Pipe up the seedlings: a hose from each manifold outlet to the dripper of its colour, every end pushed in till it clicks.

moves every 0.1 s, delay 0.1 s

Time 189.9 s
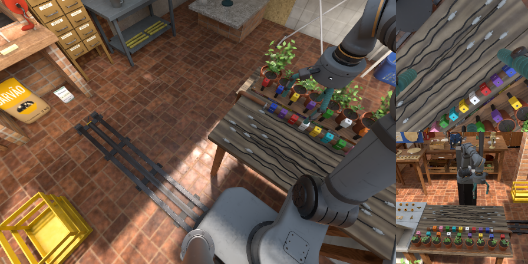C561 R592617344500600500422500563128e580539286 E539562

hold
hold
E497500
E481497
E452493
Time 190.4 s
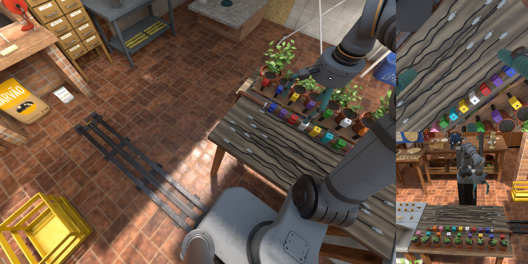C561 R590618346500600500421500561128e579539288 E538562

E418489
E388485
E369482
E364481
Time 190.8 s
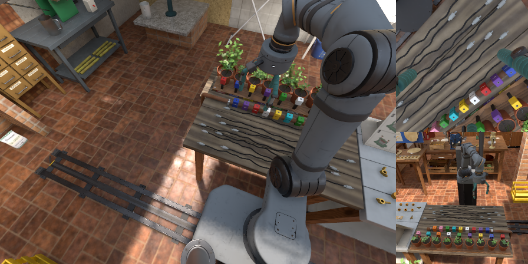C558 R539618372500600500403500524128e552540315 E514558

E373482
E396485
E430490
hold
